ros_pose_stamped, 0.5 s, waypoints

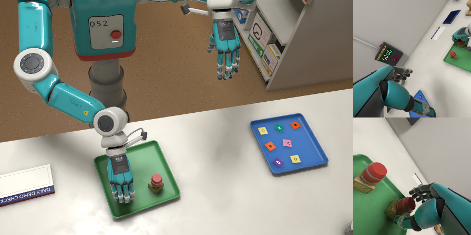R 502 -23 51, 21 1 -98, 98 4 21, 42, tips 10 5 82, 14 57 83, 3 57 83, -8 57 80, -19 59 72. L 371 188 290, 0 0 -100, -100 0 0, 63, tips 10 8 81, 14 -69 82, 3 -70 83, -8 -70 80, -19 -69 68. Camera 857 -91 821, -55 24 -80, 26 96 11
right_pose: {position: {x: 0.5023, y: -0.0234, z: 0.0509}, orientation: {x: 0.688, y: 0.718, z: 0.077, w: 0.070}}
right_gripper: {position: 0.0422}
right_thumb: {thumb_x: 0.0099, thumb_y: 0.0050, thumb_z: 0.0822}
right_index: {index_x: 0.0139, index_y: 0.0571, index_z: 0.0830}
right_middle: {middle_x: 0.0026, middle_y: 0.0570, middle_z: 0.0826}
right_ring: {ring_x: -0.0082, ring_y: 0.0575, ring_z: 0.0805}
right_little: {little_x: -0.0186, little_y: 0.0587, little_z: 0.0719}
left_pose: {position: {x: 0.3710, y: 0.1885, z: 0.2904}, orientation: {x: 0.707, y: -0.707, z: -0.001, w: 0.001}}
left_gripper: {position: 0.0634}
left_thumb: {thumb_x: 0.0099, thumb_y: 0.0076, thumb_z: 0.0813}
left_index: {index_x: 0.0139, index_y: -0.0694, index_z: 0.0821}
left_middle: {middle_x: 0.0026, middle_y: -0.0698, middle_z: 0.0827}
left_ring: {ring_x: -0.0083, ring_y: -0.0702, ring_z: 0.0802}
left_little: {little_x: -0.0186, little_y: -0.0687, little_z: 0.0676}

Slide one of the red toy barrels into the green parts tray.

right_pose: {position: {x: 0.5023, y: -0.0234, z: 0.0469}, orientation: {x: 0.688, y: 0.719, z: 0.074, w: 0.073}}
right_gripper: {position: 0.0356}
right_thumb: {thumb_x: 0.0099, thumb_y: 0.0100, thumb_z: 0.0822}
right_index: {index_x: 0.0139, index_y: 0.0531, index_z: 0.0830}
right_middle: {middle_x: 0.0026, middle_y: 0.0520, middle_z: 0.0826}
right_ring: {ring_x: -0.0082, ring_y: 0.0525, ring_z: 0.0804}
right_little: {little_x: -0.0186, little_y: 0.0537, little_z: 0.0719}
left_pose: {position: {x: 0.3711, y: 0.1875, z: 0.2905}, orientation: {x: 0.707, y: -0.707, z: 0.000, w: 0.000}}
